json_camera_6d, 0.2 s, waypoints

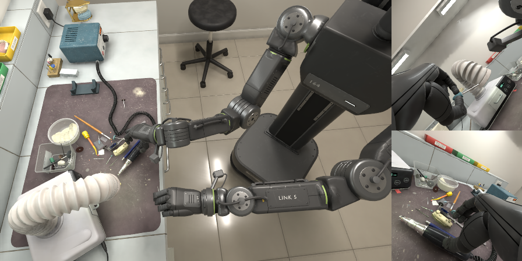R -200 50 743, -37 51 78, -81 -59 1, 38, tips 13 14 104, 18 65 105, 3 65 105, -11 65 102, -23 67 92. L -95 180 567, -77 35 53, 64 39 66, 0, tips 15 -29 91, 16 -45 92, 5 -37 56, -8 -34 50, -18 -34 45. Camera 753, 1 -44 -90
{"right": {"position": [-0.200, 0.050, 0.743], "rotation": [-0.466, 0.621, -0.630, -0.806, -0.592, 0.012], "gripper": 0.038, "thumb": [0.013, 0.014, 0.104], "index": [0.018, 0.065, 0.105], "middle": [0.003, 0.065, 0.105], "ring": [-0.011, 0.065, 0.102], "little": [-0.023, 0.067, 0.092]}, "left": {"position": [-0.095, 0.180, 0.567], "rotation": [-0.024, -0.850, 0.527, 0.635, 0.394, 0.664], "gripper": 0.000, "thumb": [0.015, -0.029, 0.091], "index": [0.016, -0.045, 0.092], "middle": [0.005, -0.037, 0.056], "ring": [-0.008, -0.034, 0.050], "little": [-0.018, -0.034, 0.045]}}

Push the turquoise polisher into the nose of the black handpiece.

{"right": {"position": [-0.200, 0.054, 0.750], "rotation": [-0.466, 0.621, -0.630, -0.806, -0.592, 0.012], "gripper": 0.031, "thumb": [0.013, 0.022, 0.103], "index": [0.018, 0.061, 0.105], "middle": [0.003, 0.063, 0.105], "ring": [-0.011, 0.065, 0.102], "little": [-0.023, 0.067, 0.092]}, "left": {"position": [-0.095, 0.180, 0.567], "rotation": [-0.024, -0.850, 0.527, 0.635, 0.394, 0.665], "gripper": 0.000, "thumb": [0.016, -0.032, 0.089], "index": [0.016, -0.042, 0.090], "middle": [0.005, -0.037, 0.056], "ring": [-0.008, -0.034, 0.050], "little": [-0.018, -0.034, 0.045]}}
